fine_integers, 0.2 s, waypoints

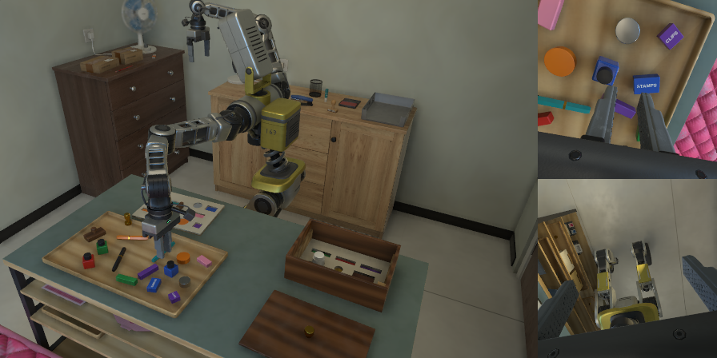R 390 -103 1246, 0 0 -100, 0 -100 0, 110. L -54 755 946, -4 8 -100, -4 100 8, 23. Base. Camera -704 1466 1747, 36 -78 -51, -90 -44 4
38997,-10300,124638,-31414,4,5,11000,-5438,75539,94587,608,-31036,-1213,2316,0,0,0

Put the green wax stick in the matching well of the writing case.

38992,-10293,124643,-31417,4,4,11000,-1343,78586,93688,2128,-31176,-1322,2316,26,1,0
